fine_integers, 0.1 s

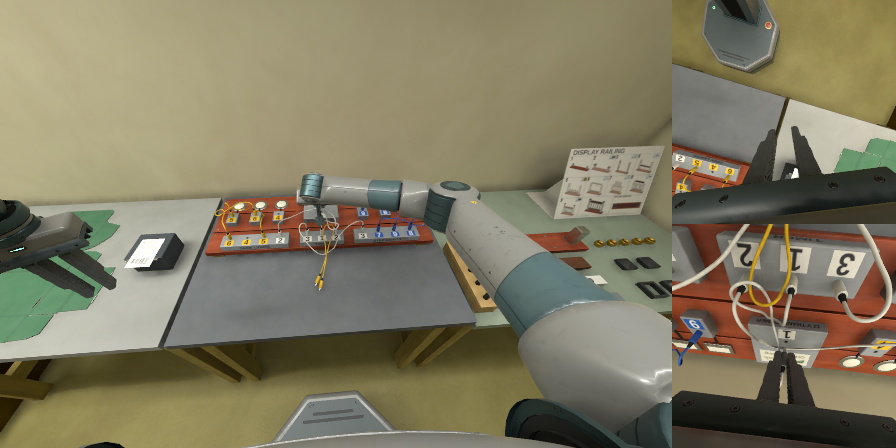R 789 6 102, 62 -5 -78, 7 100 -1, 10. L 394 463 261, 0 0 -100, -42 91 0, 26. Base. Camera 135 -3 682, 68 -5 -73, -8 -100 0
78914,550,10200,776,24686,-404,1007,39410,46309,26119,6770,-30660,17,2613,0,0,0

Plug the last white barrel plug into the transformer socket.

78842,927,9671,4487,23740,-1990,0,39418,46294,26122,6768,-30662,25,2613,-8,-15,2
